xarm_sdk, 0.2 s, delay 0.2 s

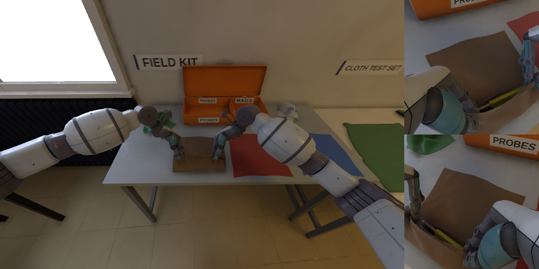R 622 -64 870, -65 37 -66, 75 21 -62, 0, tips 21 47 155, 31 61 154, 6 61 155. L 618 109 870, -67 -36 -65, -74 22 64, 0, tips 21 -51 154, 31 -66 156, 6 -62 154. Base. Head 0 45. Camera 197 0 1446, 71 0 -71, 0 -100 0
right.set_servo_cartesian([622.1, -63.9, 869.7, -136.9, -24.6, 84.5])
right.set_gripper_position(0)
right.move_thumb(20.9, 47.2, 154.5)
right.move_index(31.0, 61.3, 154.4)
right.move_middle(6.0, 60.7, 154.6)
left.set_servo_cartesian([618.0, 109.0, 869.9, 135.8, -24.4, -84.5])
left.set_gripper_position(0)
left.move_thumb(21.1, -50.7, 153.6)
left.move_index(31.1, -66.2, 155.9)
left.move_middle(6.2, -62.2, 153.9)
base.move(0.0, 0.0, 0.0)
head.move(0.1, 45.1)

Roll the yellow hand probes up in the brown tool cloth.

right.set_servo_cartesian([629.9, -64.2, 862.9, -131.1, -23.5, 82.2])
right.set_gripper_position(2)
right.move_thumb(23.3, 70.5, 146.5)
right.move_index(29.2, 48.7, 149.2)
right.move_middle(6.0, 54.7, 151.9)
left.set_servo_cartesian([624.7, 109.4, 863.3, 129.9, -23.6, -81.9])
left.move_thumb(23.3, -70.2, 146.6)
left.move_index(29.3, -50.8, 149.8)
left.move_middle(6.7, -58.0, 151.3)
